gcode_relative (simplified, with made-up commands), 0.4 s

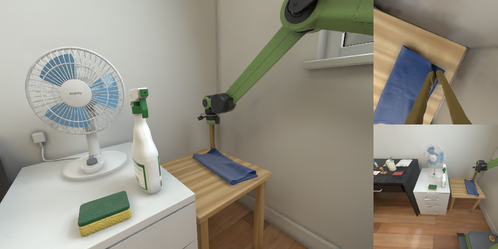R 961 -53 59, -1 0 -100, 55 -83 0, 3. Camera 264 587 422, 81 -54 -23, -57 -82 -6

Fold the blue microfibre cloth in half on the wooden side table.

G91 G1 X1.6 Y0.9 Z-17.5 A0.1 B0.2 C3.0 S5.6
